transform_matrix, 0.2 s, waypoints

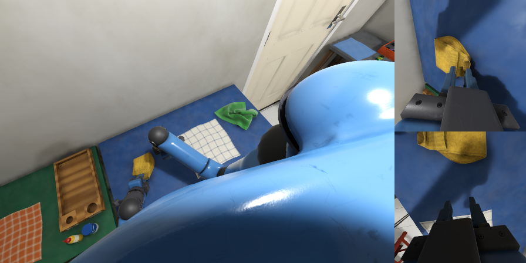R 397 -24 869, 5 2 -100, 100 -3 5, 40. L 351 136 834, 62 -16 -77, -74 18 -64, 22. Base. Camera 86 -31 1613, 41 -23 -88, -50 -87 0
right matrix: 0.026 0.998 0.049 0.397 0.999 -0.027 0.021 -0.024 0.022 0.048 -0.999 0.869; gripper: 0.040
left matrix: -0.243 -0.745 0.622 0.351 -0.970 0.184 -0.159 0.136 0.004 -0.642 -0.767 0.834; gripper: 0.022
base: 0.000 0.000 0.000

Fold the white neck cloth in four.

right matrix: 0.026 0.999 0.048 0.396 0.999 -0.027 0.025 -0.024 0.026 0.047 -0.999 0.868
left matrix: -0.218 -0.801 0.557 0.347 -0.976 0.174 -0.131 0.150 0.008 -0.572 -0.820 0.864
base: -0.001 0.000 0.000
